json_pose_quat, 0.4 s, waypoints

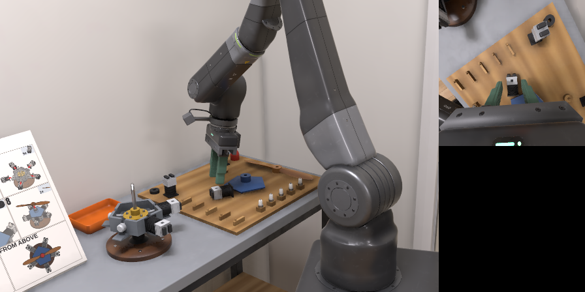R 428 -228 890, 15 10 -98, 60 -80 1, 40. Base. Camera -26 988 1424, 32 -89 -33, -94 -32 -6
{"arm": {"position": [0.428, -0.228, 0.890], "rotation": [0.024, -0.945, -0.315, -0.085], "gripper": 0.040}, "base": [0.000, 0.000, 0.000]}

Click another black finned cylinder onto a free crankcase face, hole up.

{"arm": {"position": [0.432, -0.225, 0.856], "rotation": [0.025, -0.945, -0.315, -0.083]}}
